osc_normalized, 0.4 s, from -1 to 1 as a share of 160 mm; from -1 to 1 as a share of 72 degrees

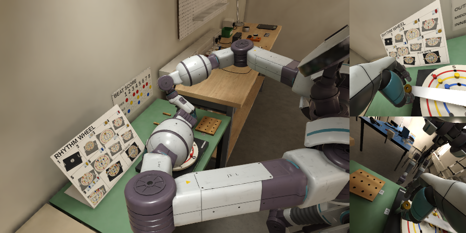R 676 -155 138, -1 2 -100, -99 11 1, 36, tips 21 30 153, 34 86 155, 9 87 154. L 680 142 137, 1 -1 -100, -83 -55 0, 36, tips 21 -30 153, 34 -86 155, 10 -86 155. Base. Camera 246 748 923, 39 -70 -60, -89 -46 -4

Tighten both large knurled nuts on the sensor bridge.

[-0.003, 0.002, -0.004, -0.002, 0.000, 0.046, 0.39, 0.000, 0.000, 0.000, 0.000, 0.000, 0.000, 0.000, 0.000, 0.000, 0.000, 0.000, 0.000, 0.000, 0.000, 0.000, 0.40, 0.000, 0.000, 0.000, 0.000, 0.000, 0.000, 0.000, 0.000, 0.000, 0.000, 0.000, 0.000]
